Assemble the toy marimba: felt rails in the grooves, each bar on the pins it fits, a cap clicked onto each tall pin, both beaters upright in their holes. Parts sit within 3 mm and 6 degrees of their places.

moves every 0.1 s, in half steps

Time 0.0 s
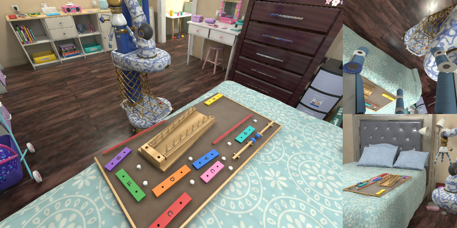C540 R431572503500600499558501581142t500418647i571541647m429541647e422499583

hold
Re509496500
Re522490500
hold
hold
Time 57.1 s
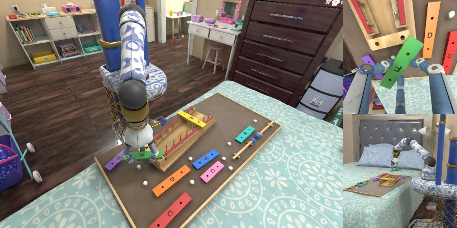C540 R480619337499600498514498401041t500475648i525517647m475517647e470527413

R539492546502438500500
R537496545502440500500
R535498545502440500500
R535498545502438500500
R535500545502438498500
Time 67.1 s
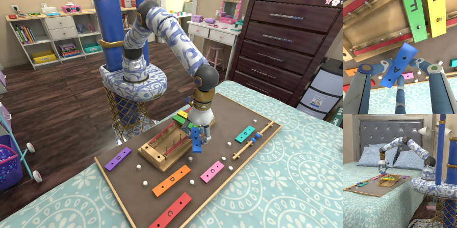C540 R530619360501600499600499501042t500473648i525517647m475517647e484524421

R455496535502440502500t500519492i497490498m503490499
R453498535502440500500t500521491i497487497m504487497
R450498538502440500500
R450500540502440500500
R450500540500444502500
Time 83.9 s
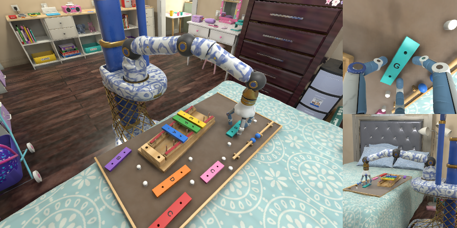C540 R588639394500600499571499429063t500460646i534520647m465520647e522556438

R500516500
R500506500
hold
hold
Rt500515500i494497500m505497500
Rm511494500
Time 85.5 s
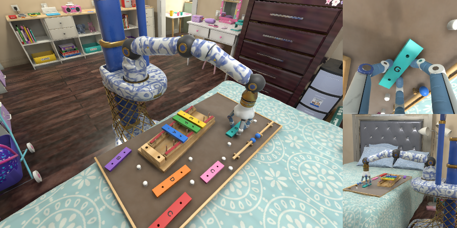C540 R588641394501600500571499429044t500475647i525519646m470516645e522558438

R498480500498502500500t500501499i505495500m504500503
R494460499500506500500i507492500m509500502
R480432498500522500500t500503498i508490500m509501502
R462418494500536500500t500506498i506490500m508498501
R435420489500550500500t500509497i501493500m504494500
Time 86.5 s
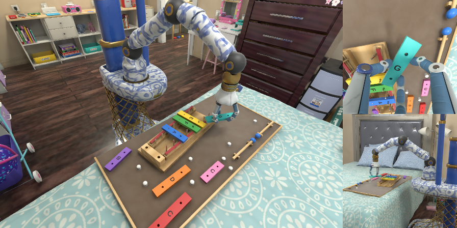C540 R562619389501600499515499401045t500473647i530515647m474518647e508523444

R400500481502562502500t500508499i492503498m492495497
R400500481502562502500t500510497i495498498m496495497
R393500482502562502500t500510497i500491500m501496500
R389498481502560502500t500510496i504487500m507498502
R393500482502552502500
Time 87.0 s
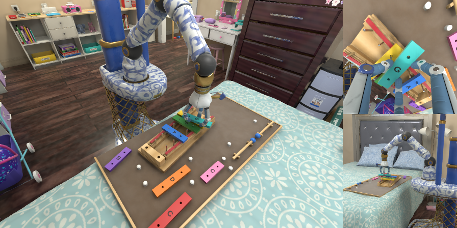C540 R532619384501600500454500411046t500475647i525521646m468516646e498514446

R403502484500544502500
R427508488500530502500t500501499i502495500m503497500
R455512492500516500500t500501498i501494500m503495499
R479510495502506500500t500502497i501493499m503493498
R494504499502502502500t500506496i499493499m502491497
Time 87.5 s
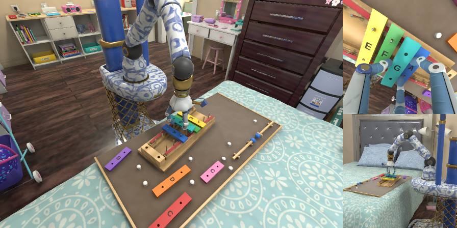C540 R515621381501600500434501425046t500472647i529515647m473517647e493511444

R500500500500500502500t500510496i497495498m501491497
Rt500514496i496497499m500492498
R500498500
hold
Rt500505500i500499500m501502501
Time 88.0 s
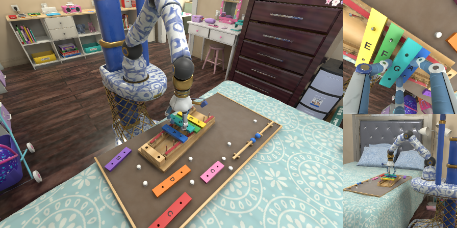C540 R515621381500600500434500425045t500473646i527517647m472515646e494511444

R500502498t500507500m501502502
R501506496500498500500t500509500i501497500m502502502
R501508496500496500500t500511499i500495500m502499502
R500508498t500511497i500493499m502495500
R500510500t500510495i498491498m501490498
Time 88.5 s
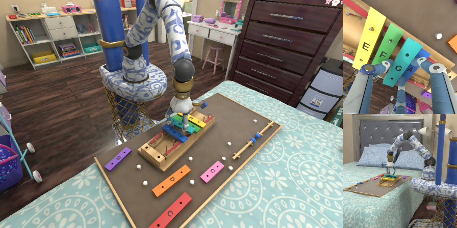C540 R515622380500600500435500424046t500476649i529518647m473521649e494512443

R500512500
R500512500
R500512500t500500498i499497500m500494497
R500500500t500501497i499496500m498493497
Ri499495500m497492497
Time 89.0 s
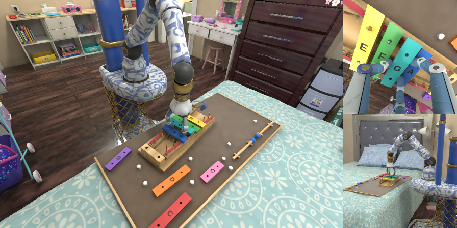C540 R515624380500600500435500424046t500472647i528517647m472516646e495513443

R500494500t500506497i499494500m498492498
Rt500510497m500494499
Rt500515498i501495500m503497501
hold
hold
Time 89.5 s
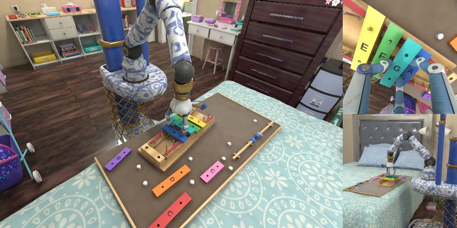C540 R515624380500600500435500424045t500473648i528517647m471516647e495513443

R500496500t500504498i500499498m502500500
R500494500t500505497i500498498m502498500
Rt500506496i500496497m502496500
Rt500507495i500494497m502494499
Rt500509495i499493498m502492498
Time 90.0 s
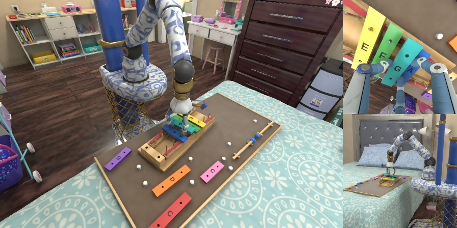C540 R515623380500600500435500424046t500474646i528517645m472518647e494513443

Rt500510496i498492500m502490497
hold
R500496500503502505500
R502492500506504510500t500504501i499500501m499499500
R502492500506506512500t500507502i499500502m499499501
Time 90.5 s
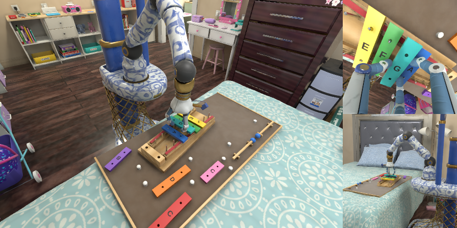C540 R515623380498600501435500424045t500473646i528516646m472516646e496514443

R502492502506506512500t500509502
Rt500512500i499497501m501498501
Rt500512497i499494499m502496500
Rt500511493i500492497m503493499
hold
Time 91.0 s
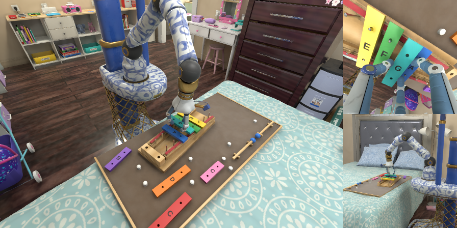C540 R515621381492600505432498426045t500476649i528519648m472519648e498515443

hold
R500498500503500497500
R500496498504498493500
R500496498505498489500
R500496500503498488500
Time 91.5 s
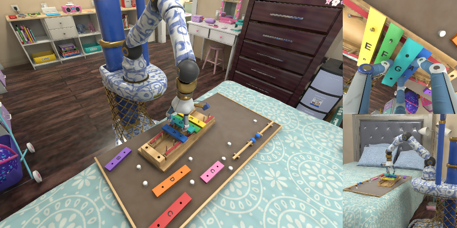C540 R516621381497600507433503426045t500475647i528518647m472519648e496515441

R500498500502500492500
hold
hold
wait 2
R498502500
R496508499
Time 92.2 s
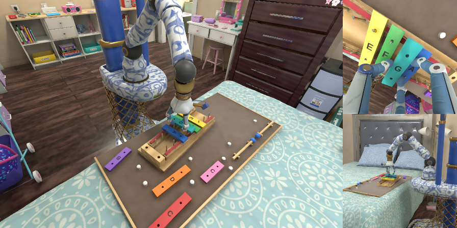C540 R516621381500600508433506426045t500475647i528518647m472519648e494514441

R496510499
R498510500
R500510502
R500510500
R500510500
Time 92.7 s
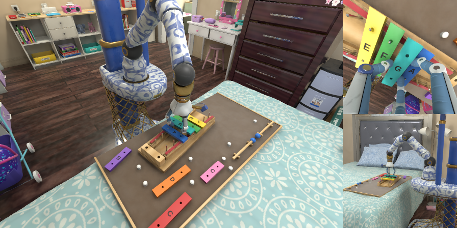C540 R515624381500600508433506426045t500475647i528518647m472519648e495515440

R500510500
hold
Rt500500499i500498500m500496498
R500500500i499496501m500494497
Rt500502498i499494501m499492497
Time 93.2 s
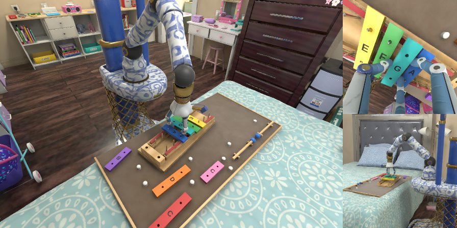C540 R515625381500600507433506426046t500473647i528518646m472518647e495515439

Rt500505498i499493501m500491497
Rt500509497i499492501
Rt500513497i500492500m502495500
hold
R500494502
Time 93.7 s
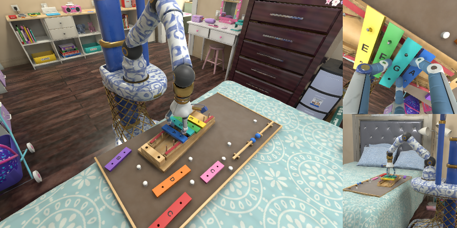C540 R515625381500600508433506426045t500472647i527516648m471515646e495516439

R500488500
R500482500
R500480500
R500484500
Rt500503499i500500498m501500501
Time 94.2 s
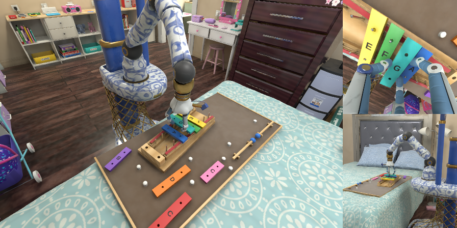C540 R515621381500600508433506426045t500473648i528516648m472516646e494514441

R500498500t500506498i502501498
Rt500508496i504501497m502500500
Rt500510495i503499497m502498499
R500500500t500511495i501496498m502495499
R498504498i499493499m501491498
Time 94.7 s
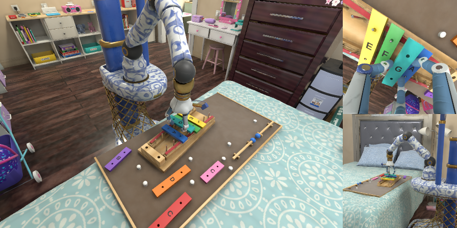C540 R515621381500600508433506426046t500476646i530519645m473520647e494514441

R498506498500498500500
R500508498
R500510500
R500512500
R500512500
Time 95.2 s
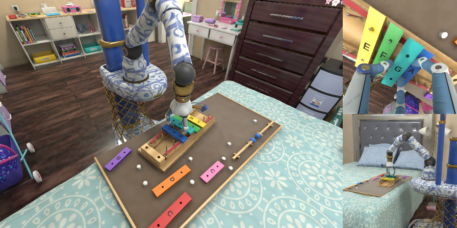C540 R515624380500600508434506425046t500475646i529518645m473519647e495515440

R500510500t500500501i498497502m500497500
R500510500t500501502i495495502m500494500
R500496500t500502502i495493502m500492500
Rt500505501i495492502m500491500
Rt500509498m501493499
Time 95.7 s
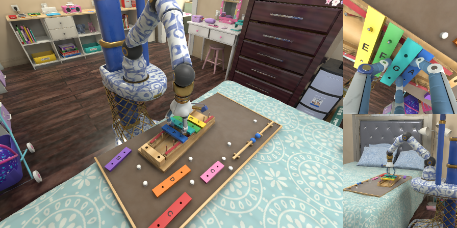C540 R515624380500600507434506425046t500471649i527516648m471514647e495515439

Rt500514495i497493499m503495498
hold
hold
Rt500489500i499499500m499498500
Rt500483500m499497501
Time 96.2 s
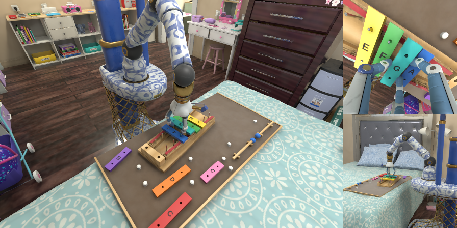C540 R515624380500600508434506425046t500471649i527516649m471515647e495515439

Rt500483500i498498501m499496501
Rt500493500i499498501m500499501
Rt500505500m501501500
Rt500509500i500498500
Rt500508500i501498499
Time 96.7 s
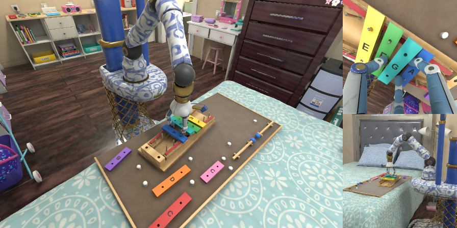C540 R515624380500600508434506425051t500462649i526516650m471513648e495515439

Ri501499498
hold
Ri502499498
Ri502500499
Ri502500500
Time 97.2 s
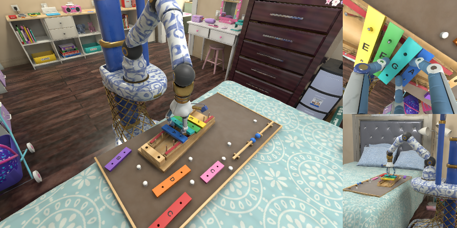C540 R515624380500600508434506425049t500466649i527516648m471514648e495515439

Rt500504498i500499499m502502499
R500502502496500501500i499499498
R500504502490500500500
R500504502488500499500
R500504502488500499500
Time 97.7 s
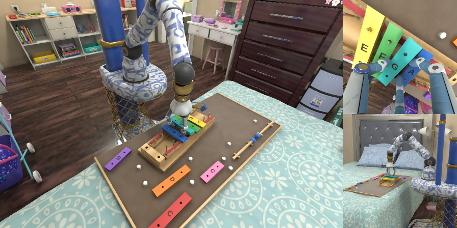C540 R515625381500600502434502425046t500469647i526516646m473515647e495514442

hold
Ri500498500
R498504498
R497502497t500502500
hold
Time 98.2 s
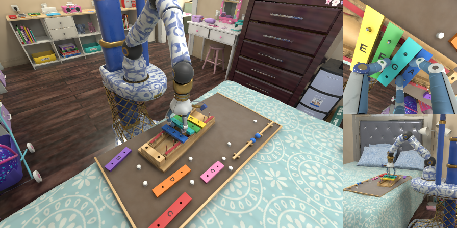C540 R515625380500600499434500425046t500468647i526516646m473515647e495513443

R497504495
Rt500503499
Rt500504499
hold
Rt500505499
Rt500501499i503501500m497502500
R498502498t500496499i508503500m494504500
R498500498498500502500i509504501
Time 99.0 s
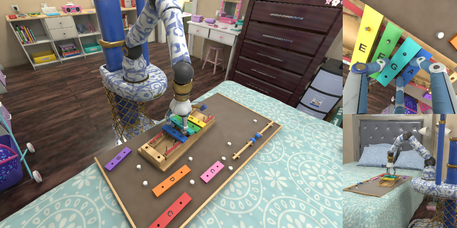C540 R515625380500600499434500425051t500466646i529516646m471517647e495513443

R498498500495500505500t500496500i505503501
R500498502492500506500t500497500i501502500
R502500502
R500504502
R500506502t500500501
